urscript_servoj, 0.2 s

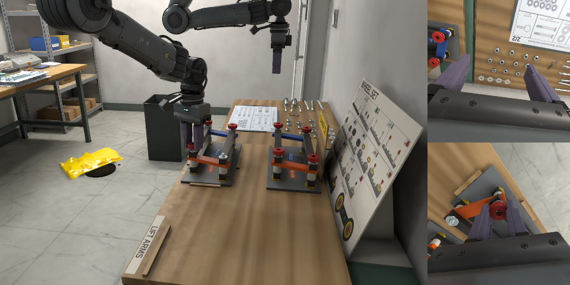R joints -21 39 -62 111 4 -68 1, 73 -139 898, 0 0 -100, -90 44 0, 28. L joints -24 0 2 125 2 -102 -5, 292 262 1049, 0 0 -100, 0 100 0, 94. Torso joints 696. Base. Camera 298 -998 1267, -17 91 -38, 98 19 -1
servoj([-0.3584, 0.6859, -1.0794, 1.9426, 0.0689, -1.1831, 0.0175]) # right
rq_move(179) # right
servoj([-0.4140, -0.0083, 0.0393, 2.1868, 0.0436, -1.7732, -0.0819]) # left
rq_move(0) # left
set_torso([0.696])
set_base([0.000, 0.000, 0.0000])

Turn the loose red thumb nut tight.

servoj([-0.4766, 0.6181, -0.9671, 1.9393, 0.2200, -1.1765, 0.2319]) # right
rq_move(206) # right
servoj([-0.4142, -0.0075, 0.0385, 2.1869, 0.0435, -1.7728, -0.0809]) # left
set_base([0.000, 0.000, -0.0001])
